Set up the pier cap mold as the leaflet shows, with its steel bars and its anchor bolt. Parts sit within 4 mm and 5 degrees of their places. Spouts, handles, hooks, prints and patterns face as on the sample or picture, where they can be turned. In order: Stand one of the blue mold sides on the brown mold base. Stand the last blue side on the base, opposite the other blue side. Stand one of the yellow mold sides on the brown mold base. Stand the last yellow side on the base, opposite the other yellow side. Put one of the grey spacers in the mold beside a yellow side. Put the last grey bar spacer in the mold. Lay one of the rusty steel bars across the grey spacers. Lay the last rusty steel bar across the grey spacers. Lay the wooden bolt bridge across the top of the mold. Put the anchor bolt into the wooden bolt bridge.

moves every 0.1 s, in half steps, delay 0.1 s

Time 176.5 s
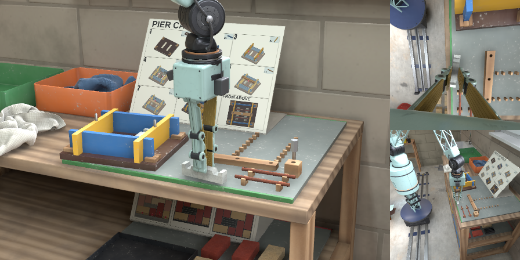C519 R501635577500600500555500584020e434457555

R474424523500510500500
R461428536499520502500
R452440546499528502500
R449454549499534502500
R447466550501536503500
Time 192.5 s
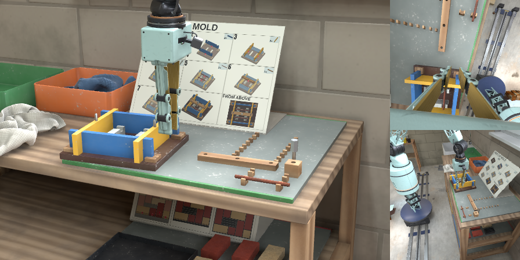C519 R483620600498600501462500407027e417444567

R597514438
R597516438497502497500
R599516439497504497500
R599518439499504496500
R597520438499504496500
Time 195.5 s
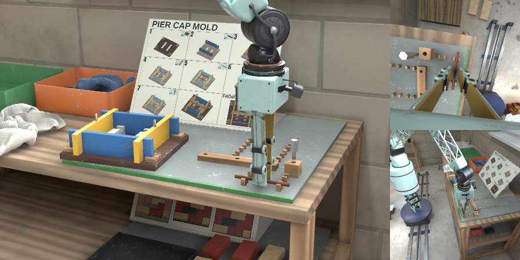C519 R534641567500600500457500410016e450476547

hold
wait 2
R500490500
R499478502
R494452505
R486434512
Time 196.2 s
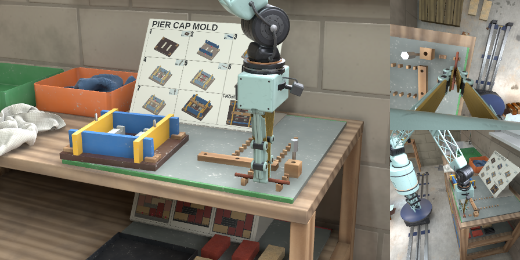C519 R534639567500600500457500410008e449474547

R468420528
R450426545
R433440559497498501500
R425454567499496504500
R421470572
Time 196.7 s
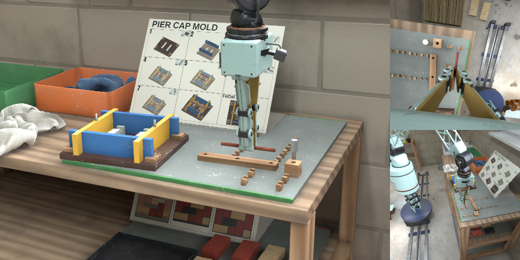C519 R525621576502600500458501409008e438459551

R420480574501498504500
R418488575
R418490575501496503500
R416492574
R416494574
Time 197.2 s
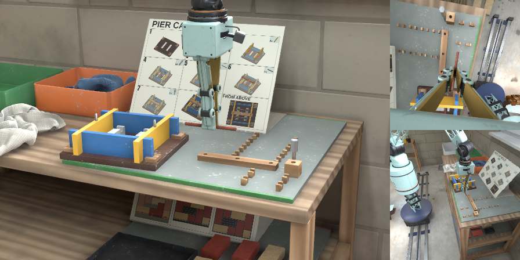C519 R504616595501600500460500408008e424449562

R416494574501498504500
R418494573
R418494573501496503500
R418494575
R418498575501498503500
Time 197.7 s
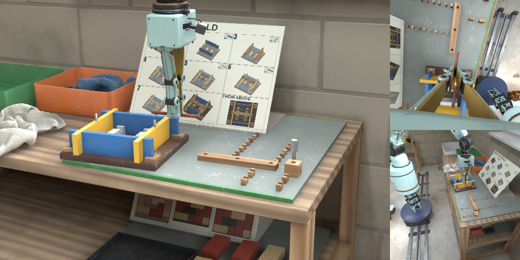C519 R482614614501600499462500408008e412443574

R418502575501498504500
R418508573501496503500
R422516570
R433528561
R448536546
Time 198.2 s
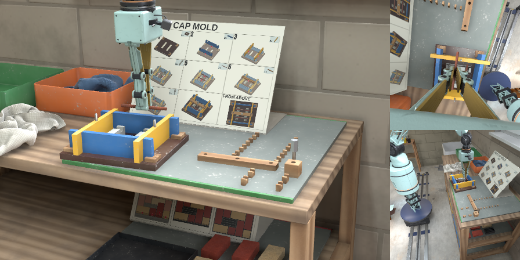C519 R461615633501600499464499407008e401441586

R468540528
R486532512503500503500
R497522503
hold
hold
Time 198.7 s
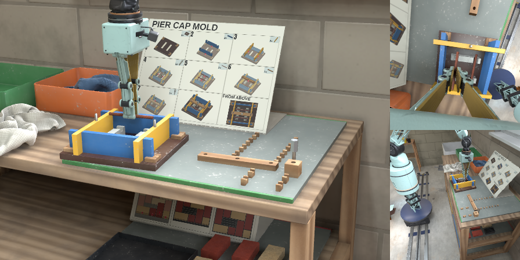C519 R453624641500600499464499407008e400445593

hold
R501508503
R501518503
R502532501
R500540500
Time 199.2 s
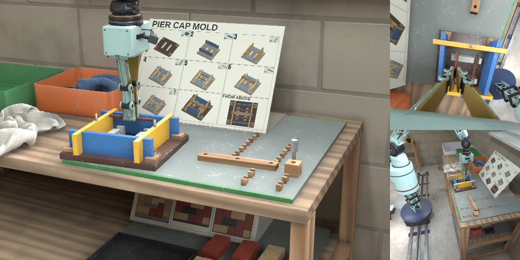C519 R453626641500600500464500407008e401446594

R500540500
R500530500
R500518500
R500510500
R498504499
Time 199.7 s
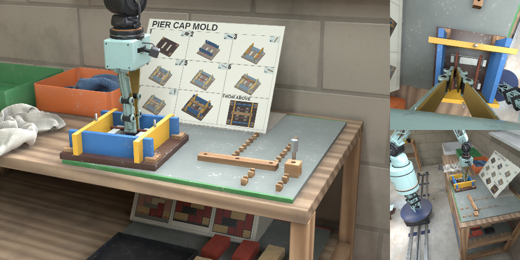C519 R453634641500600500464500407008e405451597

hold
hold
R500502500500500500510
hold
hold
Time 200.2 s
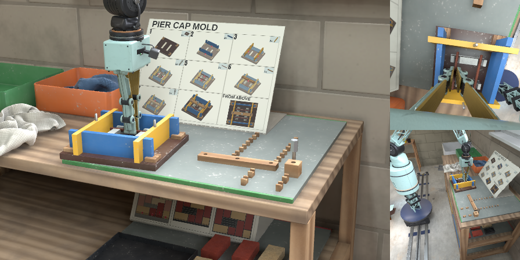C519 R453635641500600500464500407008e405451597

hold
hold
hold
R500486500
R503472499
R506446495
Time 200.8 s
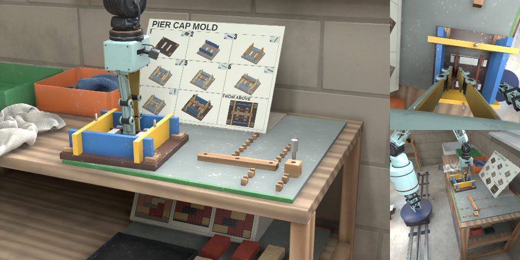C519 R453634641500600500464500407018e405451597

R515430492500500500528
R538424480
R563438467
R583462457
R593480451
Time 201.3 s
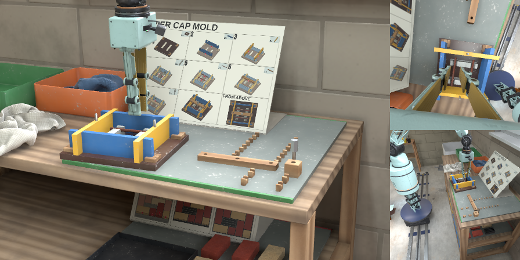C519 R461618637501600501464501407038e402443588

R596498448498502499500
R596510448498502499500
R596516448
R596520448499502497500
R596522448
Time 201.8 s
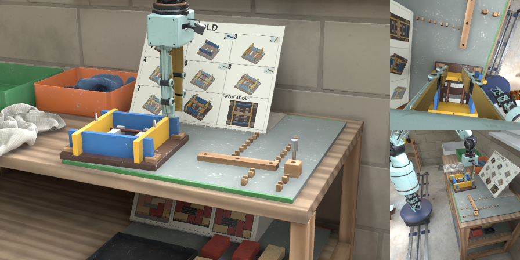C519 R485617624499600500464500407046e415449579

R593522450
R595524450499502496500
R593528450
R593532450
R588538454
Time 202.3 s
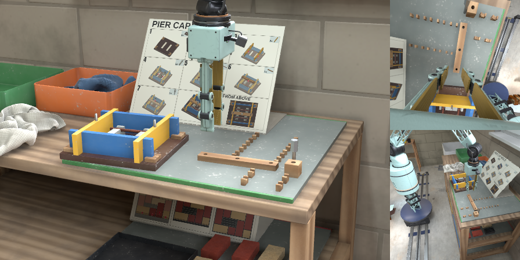C519 R510622610498600500462499408046e431460572

R573542462
R558542470499502496500
R536538480
R518532489
R507520498
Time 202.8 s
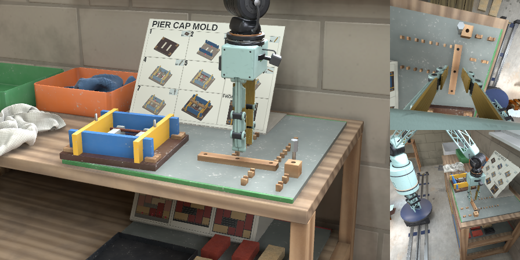C519 R527632601498600500461499408046e443473567

hold
R499504502501500498500
hold
hold
hold
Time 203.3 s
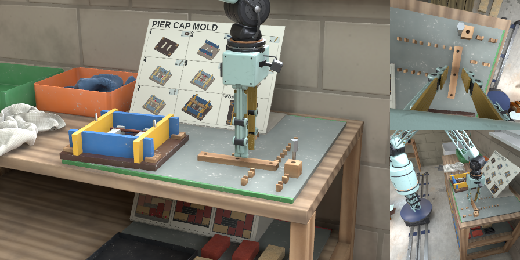C519 R528635600500600500461500408046e444475567

R500508500
R500518500
R498528499
R498532499
R500526500
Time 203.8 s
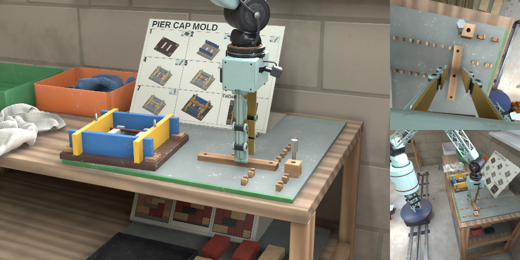C519 R527639600500600500461500408046e445476568

R502516501
R500506500
hold
hold
R500500500500500500470
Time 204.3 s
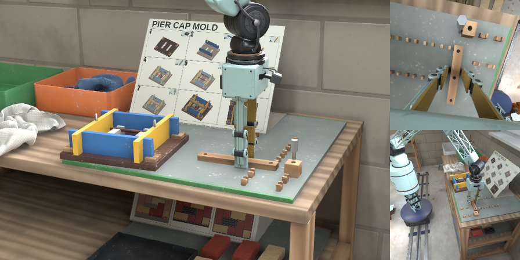C519 R527642600500600500461500408046e446479568

hold
hold
hold
hold
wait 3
R500490500
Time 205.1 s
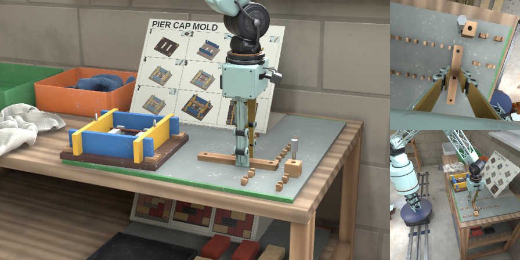C519 R528642600500600500461500408027e446479568

R498478499
R496456501
R488438505
R469424513
R449420522
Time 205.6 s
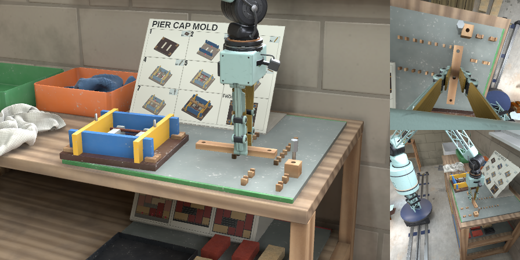C519 R526632601500600500461501408027e442473567

R430428528
R419440531499498502500
R411456535499498504500
R406464538
R406472540499498504500
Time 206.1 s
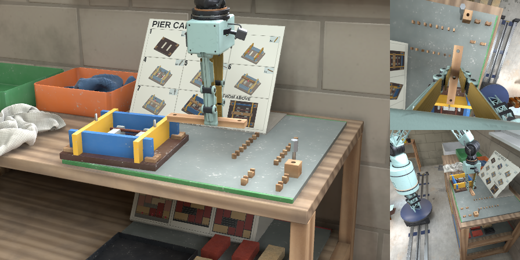C519 R506616609502600500462501408027e427455570

R404476539
R402480538499498504500
R402482538
R402486538501498504500
R402490538501498504500
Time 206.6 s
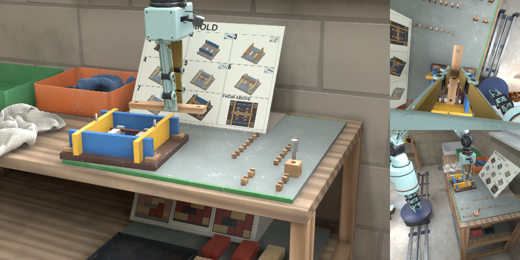C519 R481611619502600500463500407027e411442575

R403498541501498504500
R408508540
R423520532501498504500
R440530523
R464534514
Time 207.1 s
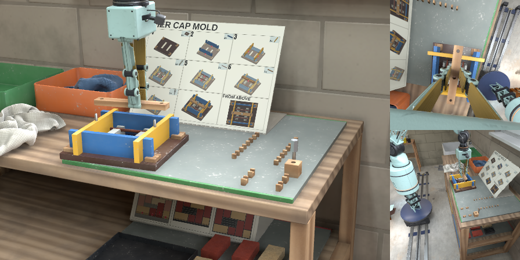C519 R458612629502600500465500407027e398436582

R483530507
R495520503
hold
hold
R500500500
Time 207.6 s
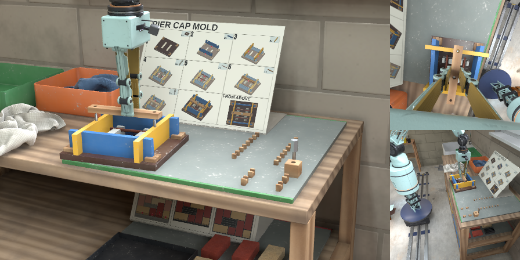C519 R455617630500600500465500406027e399439585

hold
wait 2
R500504500
R500506500
R500510500
R500510500
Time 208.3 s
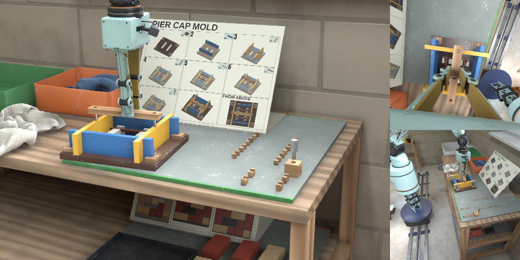C519 R455618630500600500465500406027e399439585

R500512500
R500512500
R500512500
R500514500
R500514500
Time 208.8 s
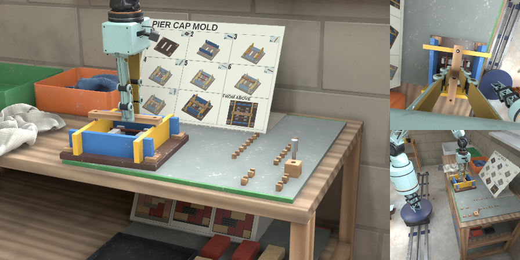C519 R455621630500600500465500406027e401441586

R500512500
R500508500
R500506500
hold
hold
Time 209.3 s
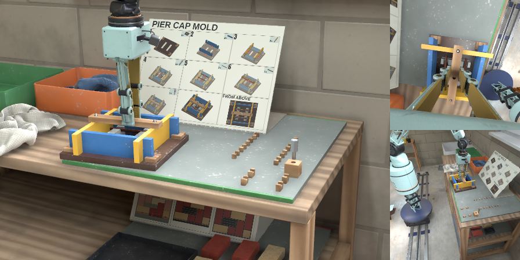C519 R454624630500600500465500406027e402442587

R500502500500500500513
hold
hold
hold
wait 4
R502486501
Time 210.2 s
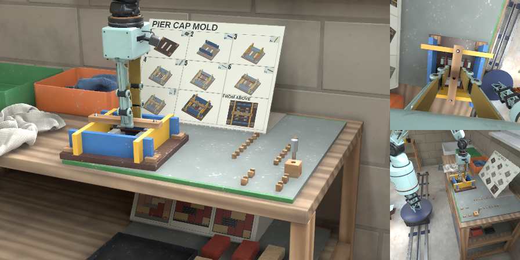C519 R454624630500600500465500406041e402443587

R504470499
R519448491
R541436483500498500495
R567438473500492500500
R588452467499486502500
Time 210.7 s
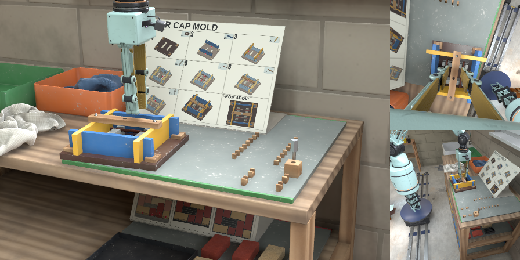C519 R460613628500600501466501406038e400438583

R600472462497482501500
R605486459498482499500
R607496458499480497500
R608504456501480498500
R607508458501482498500
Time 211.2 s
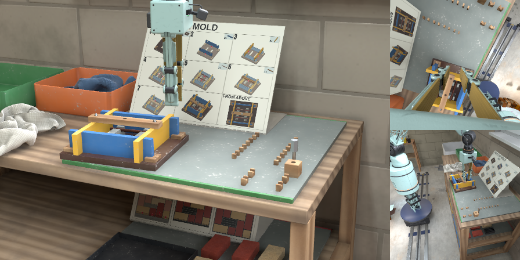C519 R486607618499600500482500402036e411442574

R605510458499482496500
R607510458499482496500
R607510458499480496500
R607510458499480496500
R605508458499482496500
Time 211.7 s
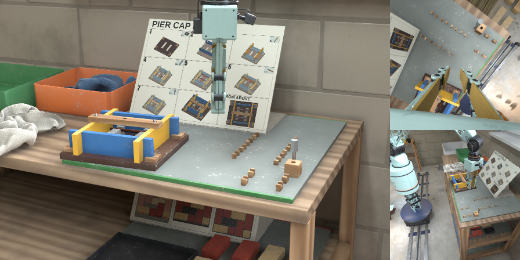C519 R514609606498600500499500400036e427454568

R605510458499482496500
R607512458499482496500
R607516460501482496500
R602520461501482496500
R591524464499484496500
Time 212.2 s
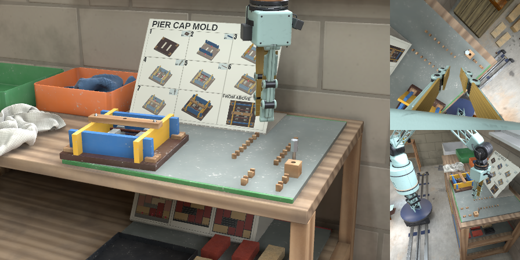C519 R541611595498600500516501401036e443470562

R576526471499490496500
R554526481500494494500
R533526489
R513516498
R504510499
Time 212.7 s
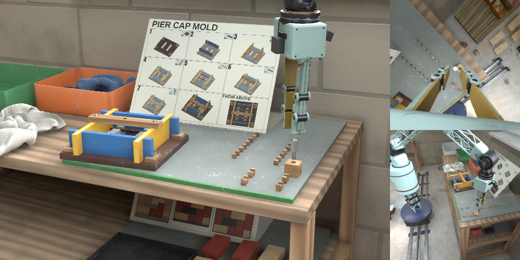C519 R556618589499600500523500403036e453486558

hold
hold
hold
R500512500500502500500
R500526500500506500500
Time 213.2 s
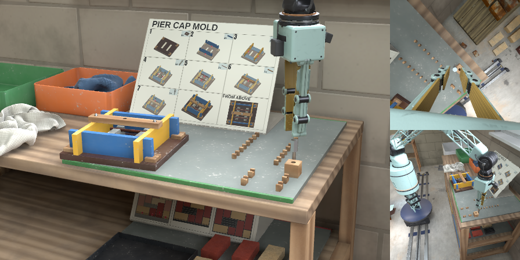C519 R556618589500600500523500403036e453485558

R502540501500506500500
R500544500500504500500
R500536500500502500500
R500524500
R500508500
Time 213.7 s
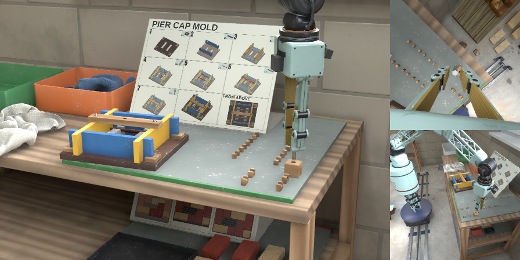C519 R556628589500600500519500402036e455490559

hold
hold
R500498500500500500471
hold
hold
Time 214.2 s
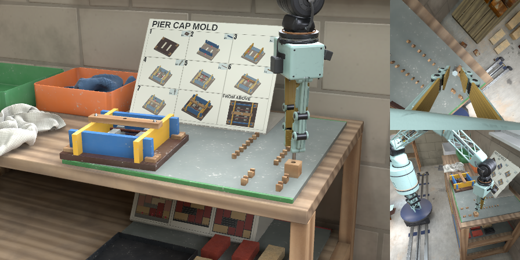C519 R556628589500600500519500402032e456491559

hold
hold
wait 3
R500490500
R500478500
R500454500
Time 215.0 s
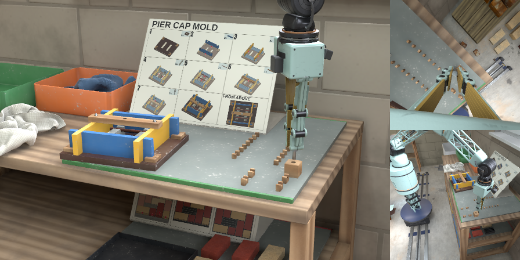C519 R556627589500600500519500402015e455490559

R497434503
R481416507
R464410514
R438420523
R421438532
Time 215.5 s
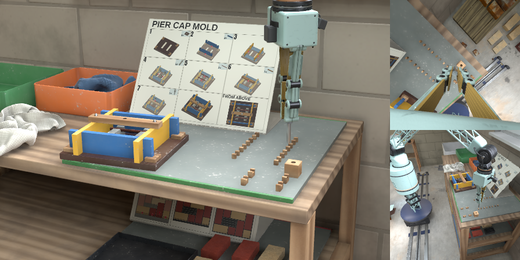C519 R551608591501600500519500402015e449478558

R407460536499502502500
R402472538
R400484540
R400490540
R400496540
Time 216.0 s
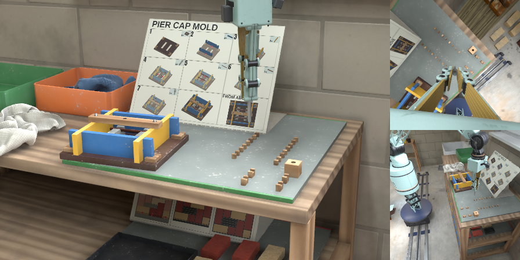C519 R527600601502600500518500402015e432457562

R400498540
R398498539
R398498537501502504500
R398498537
R400498540
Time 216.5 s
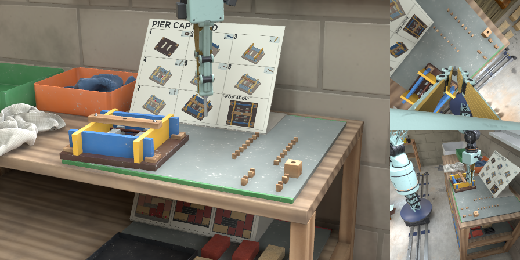C519 R501599612502600500517500402015e417444568

R400498540
R400498540
R400500540499502504500
R400502540
R400506540
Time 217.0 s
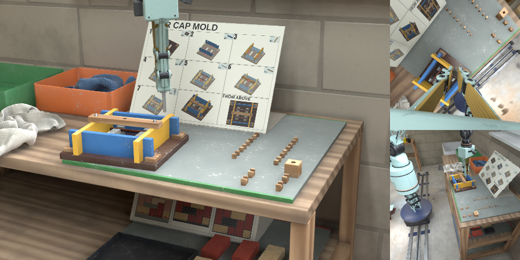C519 R474599622502600500516499401015e402435573

R402508538501500504500
R414514534
R431516527
R455520517
R474520511
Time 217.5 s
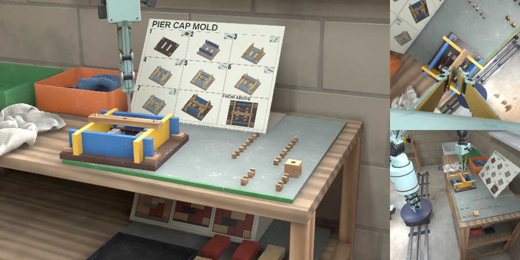C519 R452602631501600499516499401015e391430579

R490516505
hold
R500502500
R500500500
hold
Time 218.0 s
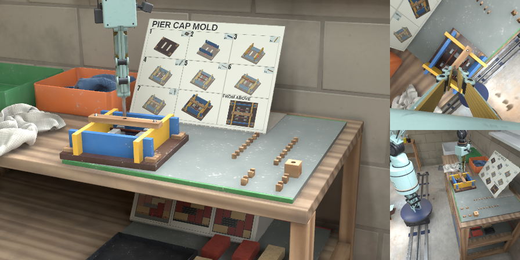C519 R450605632500600500516500401015e391431581

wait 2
R500502500
R500504500
R500508500
R500508500
R500508500
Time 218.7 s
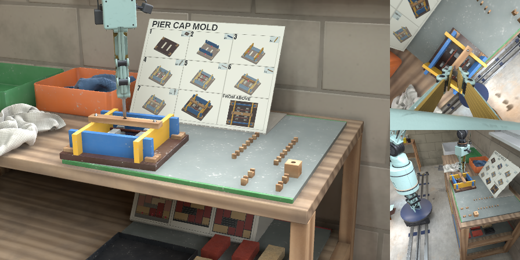C519 R450606632500600500516500401015e391432582

R500508500
R500512500
R500516500
R500522500
R500528500
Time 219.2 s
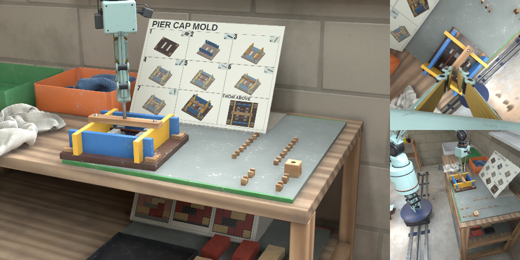C519 R450609632500600500516500401015e393433583

R499532502
R499530502
R500528500
R501526498
R500518500
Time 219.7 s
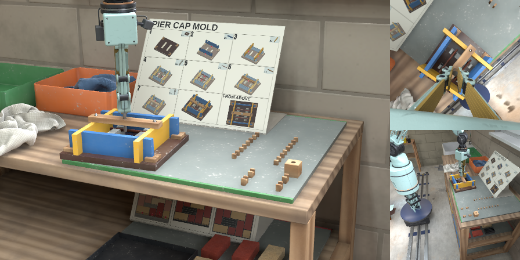C519 R450617632500600500516500401015e396437586

R500510500
R500504500
hold
hold
R500502500500500500513
hold
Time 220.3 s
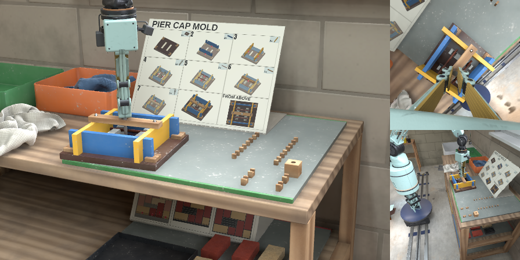C519 R450619632500600500516500401015e398439587

hold
hold
hold
hold
R500488500
R500472500500500500540
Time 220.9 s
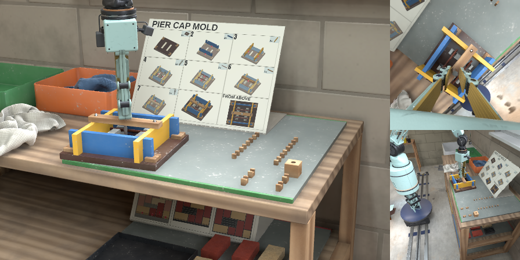C519 R450620632500600500516500401028e398439587

R498446499500500500540
R497426497500500500540
R487412488500500500540
R474412475500500500539
R454430458
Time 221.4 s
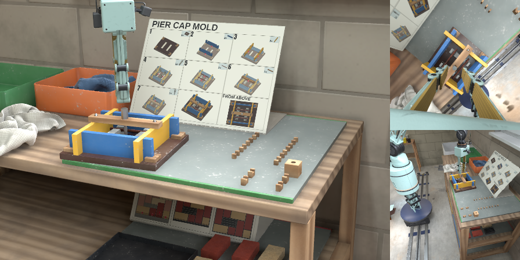C519 R449605631501600500516500401055e390431581

R441452446
R443472447
R453484456
R468492469
R479496481
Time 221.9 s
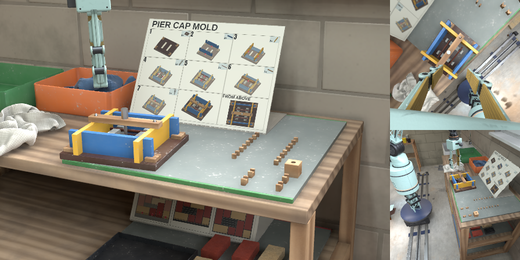C519 R436593619502600501516501401080e376418569

R490498491
hold
hold
hold
hold
